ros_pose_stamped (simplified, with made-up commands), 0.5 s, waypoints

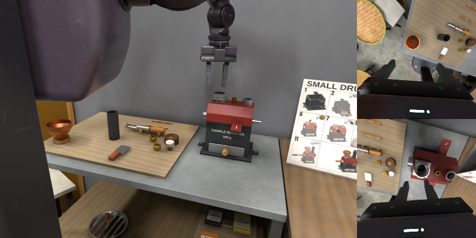R 488 -330 255, 0 0 -100, 5 -100 0, 40. L 462 211 353, 0 0 -100, 0 -100 0, 110. Base. Camera -337 -254 439, 93 5 -36, 6 -100 2
right_pose: {position: {x: 0.4883, y: -0.3305, z: 0.2551}, orientation: {x: -1.000, y: -0.024, z: 0.002, w: 0.001}}
right_gripper: {position: 0.0396}
left_pose: {position: {x: 0.4617, y: 0.2112, z: 0.3526}, orientation: {x: -1.000, y: 0.000, z: 0.001, w: 0.001}}
left_gripper: {position: 0.1100}
base: {forward: 0.0000, left: 0.0000, turn_left: 0.000}

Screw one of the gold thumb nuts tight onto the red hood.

right_pose: {position: {x: 0.4643, y: -0.2073, z: 0.2384}, orientation: {x: -0.953, y: -0.303, z: 0.003, w: 0.003}}
left_pose: {position: {x: 0.4622, y: 0.2115, z: 0.3523}, orientation: {x: -1.000, y: 0.000, z: 0.001, w: 0.000}}
base: {forward: 0.0000, left: 0.0001, turn_left: 0.000}
